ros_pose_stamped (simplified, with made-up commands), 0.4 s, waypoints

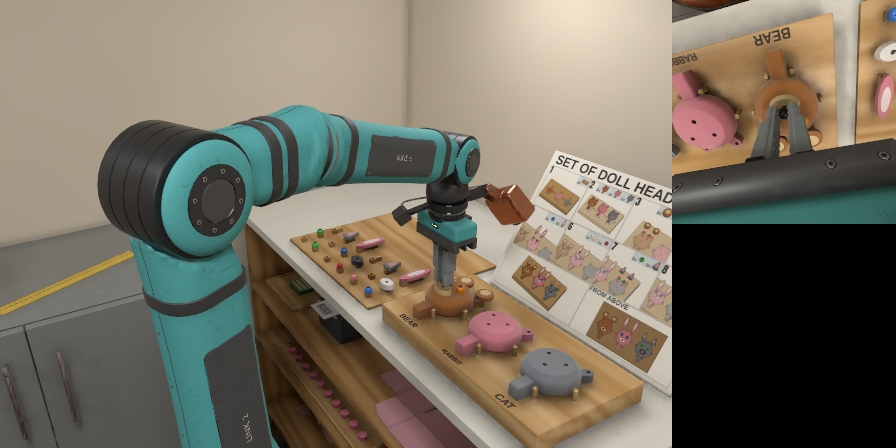R 471 259 110, 0 -1 -100, -18 98 0, 11. Base. Camera -9 -617 666, 28 87 -41, 95 -32 -3
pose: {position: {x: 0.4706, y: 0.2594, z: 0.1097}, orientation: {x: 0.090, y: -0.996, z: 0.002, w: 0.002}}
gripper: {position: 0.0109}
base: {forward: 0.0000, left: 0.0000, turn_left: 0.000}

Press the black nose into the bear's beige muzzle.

pose: {position: {x: 0.4696, y: 0.2593, z: 0.0954}, orientation: {x: 0.090, y: -0.996, z: 0.002, w: 0.002}}
gripper: {position: 0.0075}
base: {forward: 0.0002, left: 0.0003, turn_left: 0.000}
